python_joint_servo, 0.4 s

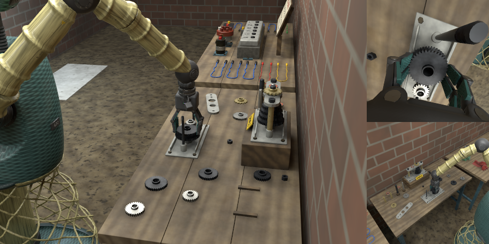R joints 139 -10 37 99 -22 -45 -39, 654 173 67, -1 1 -100, -100 -1 1, 79. Torso joints 500. Base. Camera 971 -1181 784, -21 87 -44, 97 23 -3
arm.servo_j([2.433, -0.180, 0.646, 1.720, -0.389, -0.788, -0.683])
arm.gripper.move(0.079)
torso.move(0.500)
base.move(0.000, 0.000, 0.000)

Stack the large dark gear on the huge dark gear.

arm.servo_j([2.432, -0.180, 0.646, 1.720, -0.390, -0.789, -0.683])
arm.gripper.move(0.092)
